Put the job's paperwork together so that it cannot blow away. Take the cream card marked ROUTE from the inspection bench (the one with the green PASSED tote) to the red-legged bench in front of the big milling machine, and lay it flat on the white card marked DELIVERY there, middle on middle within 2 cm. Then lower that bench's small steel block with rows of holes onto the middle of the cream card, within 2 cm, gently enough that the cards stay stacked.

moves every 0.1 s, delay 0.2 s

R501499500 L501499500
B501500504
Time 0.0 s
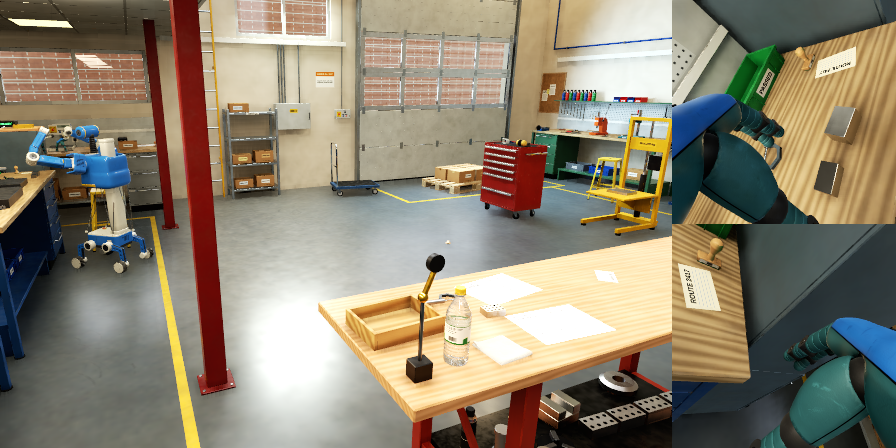C516 R000645999500600500403500526096t515488623i521606624m504606625e000636999 L000636999500600500597500474096t515512623i521394624m504394625e000642999

B502500514
B503500527
B505500540
R501498498 B507501553
B509501563
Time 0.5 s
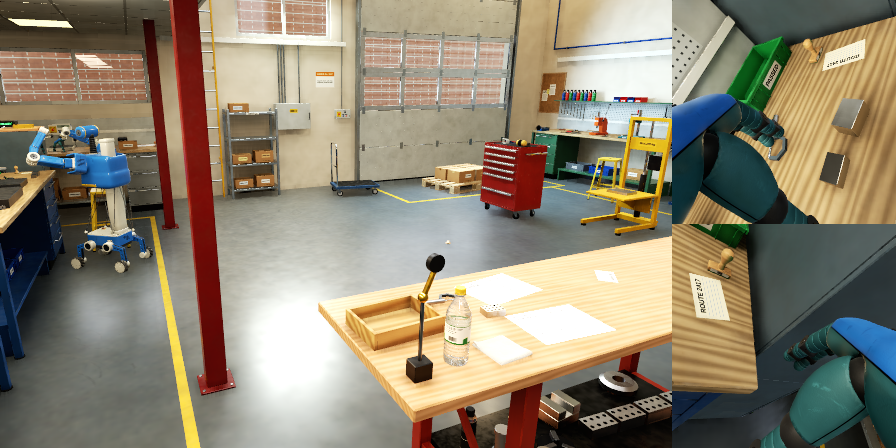C516 R000645999500600500402500520096t515488623i521606624m504606625e000636999 L000636999500600500598500480096t515512623i521394624m504394625e000642999

B509501570
B510501575
B510501577
B510501576
B509501573
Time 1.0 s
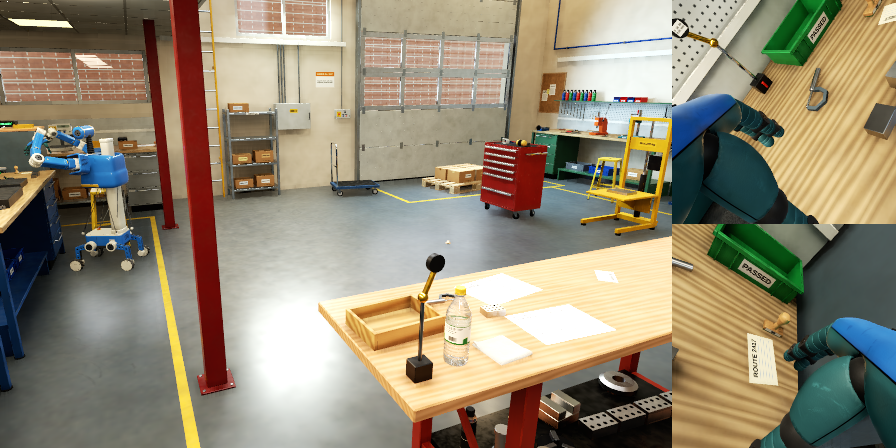C516 R000645999500600500400500496096t515488623i521606624m504606625e000636999 L000637999500600500600500504096t515512623i521394624m504394625e000642999

B509501567
B508500558
B506500546
B504500532
B502501519
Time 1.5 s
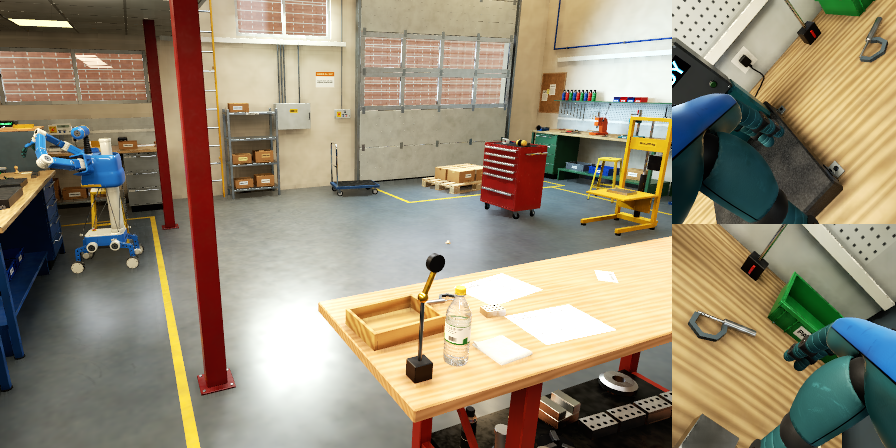C516 R000645999500600500404500472096t515488623i521606624m504606625e000636999 L000637999500600500596500528096t515512623i521394624m504394625e000642999

hold
L501498502
hold
hold
hold
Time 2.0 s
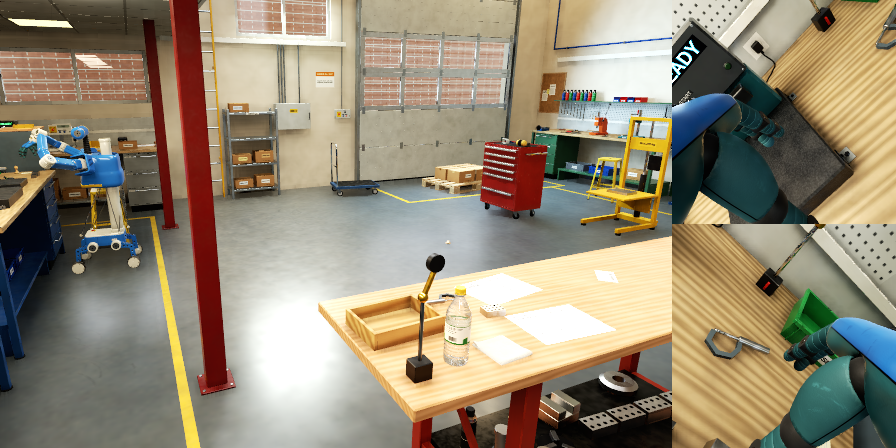C516 R000644999500600500405500468096t515488623i521606624m504606625e000636999 L000637999500600500595500532096t515512623i521394624m504394625e000642999

hold
R498500505500503500500t500504501i500496501m500495500
R494503511500507500500
R489505517500511500500t500504501i500494501m500495500
R487507520500513500500t500504501i500498501m500499500
R484508524500516501500t500509502i500495501m500498500
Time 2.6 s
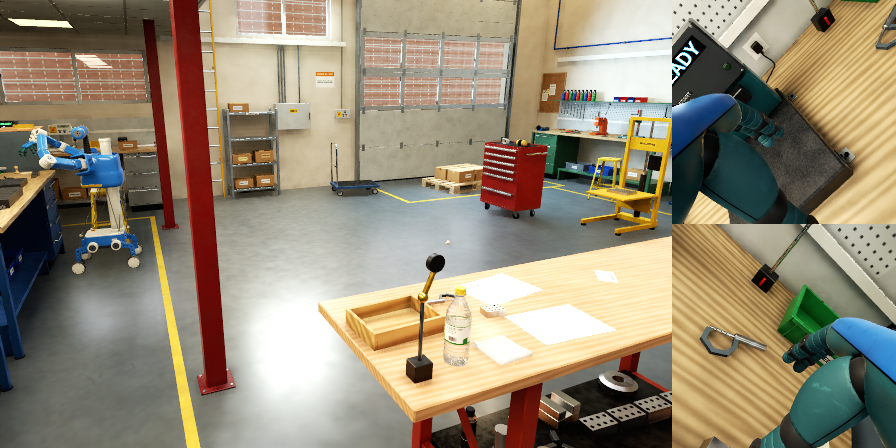C516 R000646999500600500404500473095t515492624i521602625m504602625e000636999 L000637999500600500595500532096t515512623i521394624m504394625e000642999

R482510527500518501500t500503501i500499500m500499500
R480510528500519501500t500507501i500496500m500497500
R479511529500520500500t500511501i500494501m500495500
R479511529500520500500t500512501i500492501
R480511529501520500500t500494499i500502499m500499500
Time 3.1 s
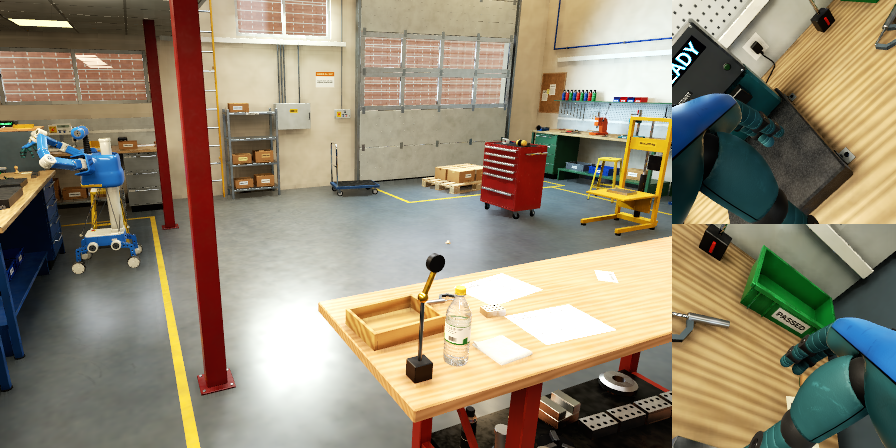C516 R000650999500600500400500498085t515498626i521597626m504600625e000637999 L000636999500600500595500532096t515512623i521394624m504394625e000642999

R480511529501520501500t500489498i500507498m500502500
R480511529500520501500
R480511530500520501500
R480510530500520500500m500501500
R480510529500520500500
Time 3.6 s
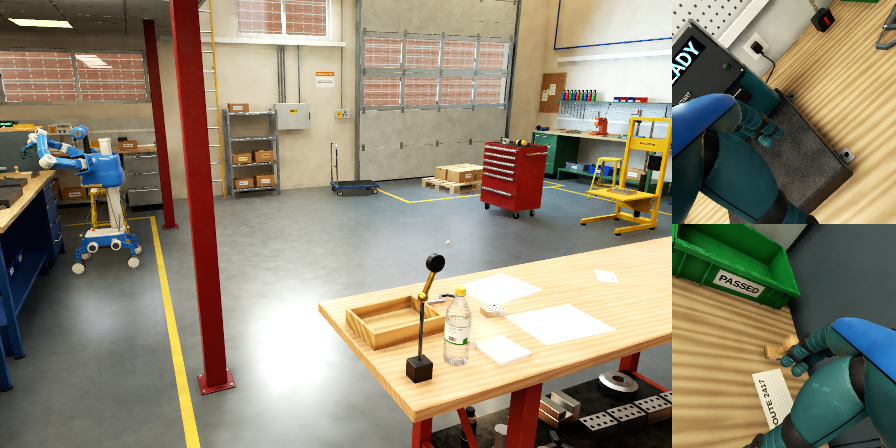C516 R000656999500600500405499532086t515497625i521598625m504597625e000639999 L000636999500600500595500532096t515512623i521394624m504394625e000642999

R479511529500520501500
R479511529501520501500
R480512529501520501500
R481518527501519501500
R483525525500517500500
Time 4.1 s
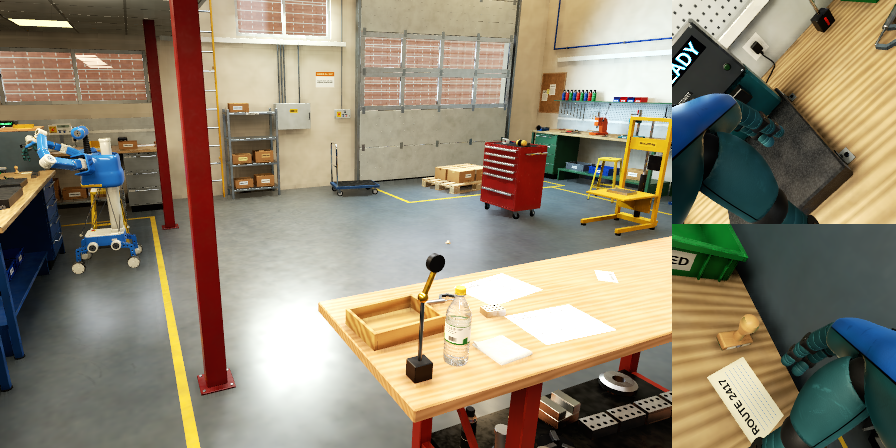C516 R000662999499600501424499565088t515496625i521598625m504598625e000641999 L000636999500600500595500532096t515512623i521394624m504394625e000642999

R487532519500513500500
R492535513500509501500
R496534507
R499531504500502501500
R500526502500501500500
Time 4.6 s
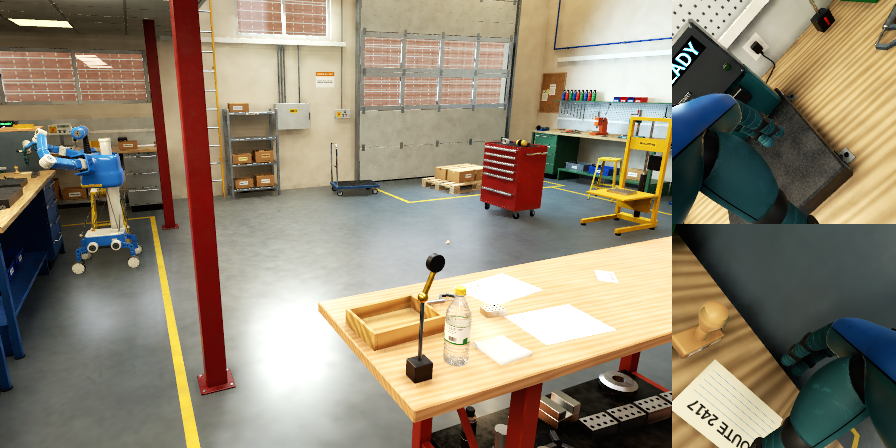C516 R000675999500600501440499580088t515496625i521598625m504598625e000646999 L000637999500600500595500532096t515512623i521394624m504394625e000642999

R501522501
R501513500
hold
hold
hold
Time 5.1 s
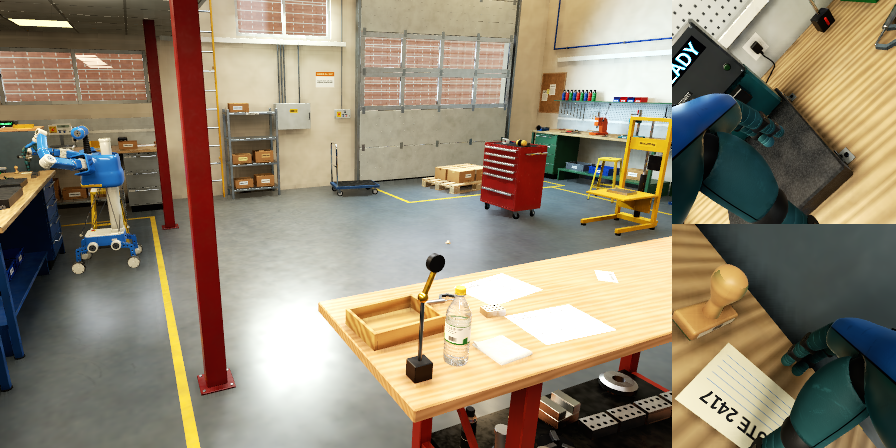C516 R000688999499600501442499581088t515496625i521598625m504598625e000651999 L000637999500600500595500532096t515512623i521394624m504394625e000642999

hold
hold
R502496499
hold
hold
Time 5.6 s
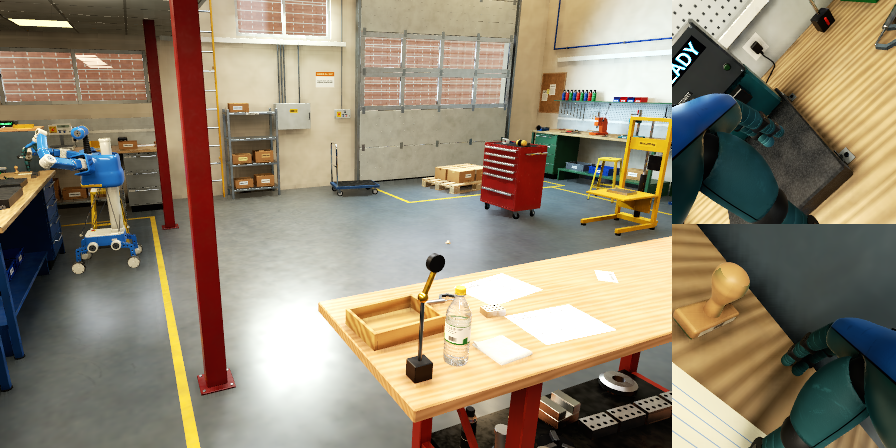C516 R000688999499600501442499581088t515496625i521598625m504598625e000651999 L000636999500600500595500532096t515512623i521394624m504394625e000642999

hold
R502499493
R503499484
R504499475
R505499471
